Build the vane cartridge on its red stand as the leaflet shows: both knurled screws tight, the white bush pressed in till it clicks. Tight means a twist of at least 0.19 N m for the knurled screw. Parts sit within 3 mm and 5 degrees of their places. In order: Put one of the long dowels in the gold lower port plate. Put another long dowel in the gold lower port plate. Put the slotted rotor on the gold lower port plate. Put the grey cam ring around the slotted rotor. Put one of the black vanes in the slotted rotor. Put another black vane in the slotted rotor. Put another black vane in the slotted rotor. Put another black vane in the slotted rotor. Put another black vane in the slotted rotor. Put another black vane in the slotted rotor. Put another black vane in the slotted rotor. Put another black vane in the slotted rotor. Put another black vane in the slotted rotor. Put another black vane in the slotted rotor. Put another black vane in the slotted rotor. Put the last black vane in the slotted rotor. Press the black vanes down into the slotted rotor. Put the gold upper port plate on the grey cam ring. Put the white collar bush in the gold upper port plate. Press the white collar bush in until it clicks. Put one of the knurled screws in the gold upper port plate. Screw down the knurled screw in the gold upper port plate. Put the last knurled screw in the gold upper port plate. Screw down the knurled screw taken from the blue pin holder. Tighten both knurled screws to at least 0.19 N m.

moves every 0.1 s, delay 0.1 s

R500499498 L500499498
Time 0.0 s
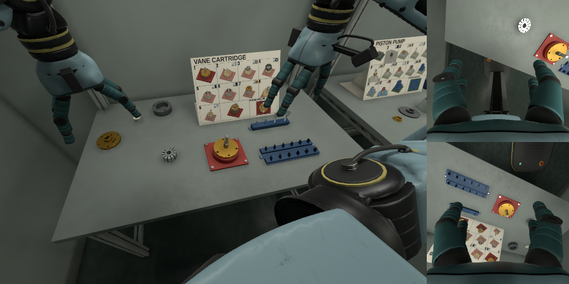C550 R544556330500600500418500442111t519434631i519566631m481566631r481434631e603532292 L438561316500600500582500558112t519566631i519434631m481434631r481566631e407532251

R500500501500500501500
R499502509500501504500
R498507526499502509500e499515513
R498515546498503514500e497525522
R498527566497504518500e492534532
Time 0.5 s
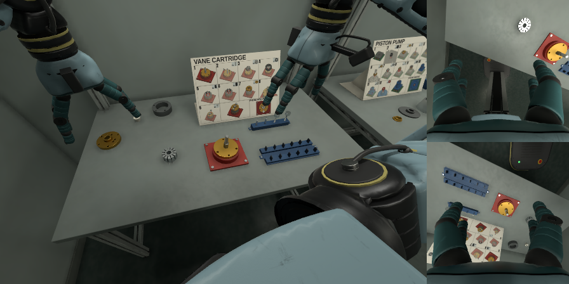C550 R544557333496600500418496443111t519434631i519566631m481566631r481434631e603533293 L439561316500600500582500558112t519566631i519434631m481434631r481566631e407532251

R498544582496505518500e487538537
R497562590497505514500e479539543
R497579592499504507500e470538546
R497591586501502498500e463534545 L499500498e501501501
